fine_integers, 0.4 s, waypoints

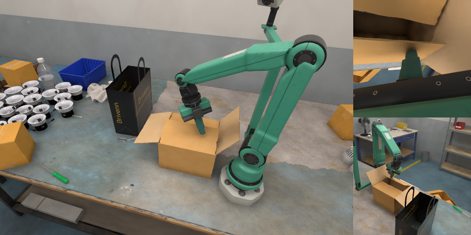R 190 -58 971, -39 12 -91, -83 -47 29, 0. Camera 167 494 1472, 17 -76 -63, -97 -24 3
18956,-5826,97098,25357,-15565,-6125,0

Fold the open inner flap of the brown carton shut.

20244,-7777,92161,25614,-15629,-6281,9
